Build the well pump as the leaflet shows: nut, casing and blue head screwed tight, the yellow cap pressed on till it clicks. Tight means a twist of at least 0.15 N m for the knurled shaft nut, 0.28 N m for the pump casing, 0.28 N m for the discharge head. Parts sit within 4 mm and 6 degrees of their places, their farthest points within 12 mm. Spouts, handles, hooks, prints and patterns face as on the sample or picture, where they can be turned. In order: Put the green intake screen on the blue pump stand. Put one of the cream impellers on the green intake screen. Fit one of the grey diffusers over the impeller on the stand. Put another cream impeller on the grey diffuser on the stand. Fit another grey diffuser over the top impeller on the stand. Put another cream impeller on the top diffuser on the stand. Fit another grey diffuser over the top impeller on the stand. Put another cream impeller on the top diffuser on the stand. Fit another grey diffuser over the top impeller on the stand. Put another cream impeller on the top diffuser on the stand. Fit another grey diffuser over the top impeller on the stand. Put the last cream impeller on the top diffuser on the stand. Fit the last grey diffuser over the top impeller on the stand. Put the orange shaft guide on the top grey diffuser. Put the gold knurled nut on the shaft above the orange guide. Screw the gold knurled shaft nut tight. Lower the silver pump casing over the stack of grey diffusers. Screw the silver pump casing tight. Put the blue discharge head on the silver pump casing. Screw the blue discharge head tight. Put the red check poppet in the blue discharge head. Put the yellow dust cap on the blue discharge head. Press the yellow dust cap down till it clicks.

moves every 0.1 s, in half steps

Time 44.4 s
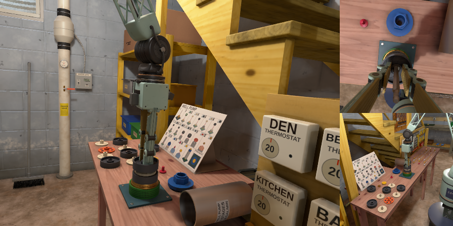C508 R482562418500600499541500409029e428382372

R500528500502500499510
R500516500
R500506500
hold
hold
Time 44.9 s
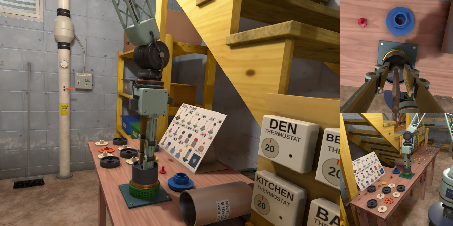C508 R482565418500600500541500409039e430383374

hold
hold
R512480505
R525460514
R546462539500502500500
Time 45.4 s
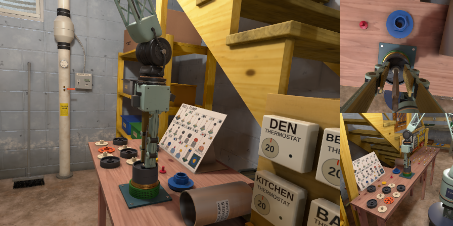C508 R484560420500600500541500409039e429383373

R556482567500506500500
R528502591498512501500
R484510602500518500500
R452514605501522497500
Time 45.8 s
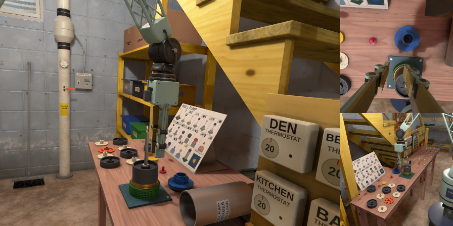C508 R489559436499600499533499406039e433387382

R443516601504522498500
R437516599504520500500
R440518600504518500500
R444522603503518501500
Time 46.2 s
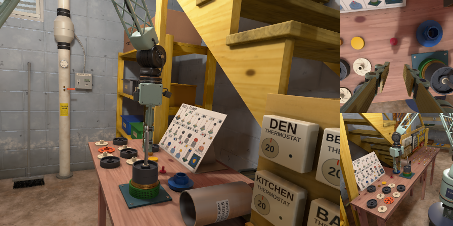C508 R479562454501600498520498402039e429390395

R448528603504518503500
R456534601
R463536592505504502500
R476534574
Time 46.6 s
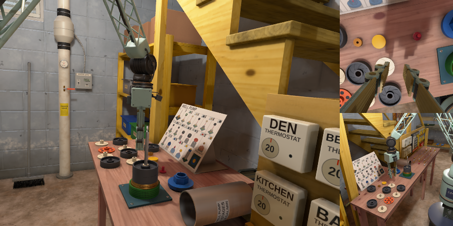C508 R468569478501600498511498401039e427397410

R487522548
R494510523
hold
hold
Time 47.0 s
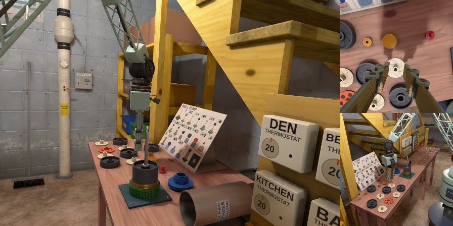C508 R466572484500600499510499401039e427400415

hold
R493516499
R486532499500498500500
R481546499500496500500
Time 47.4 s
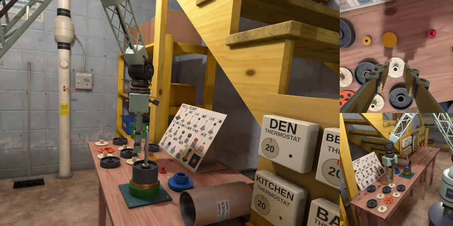C508 R465575484500600500511500401039e428401416

R481550499
R488548499
R496538500500498500470
R500520500
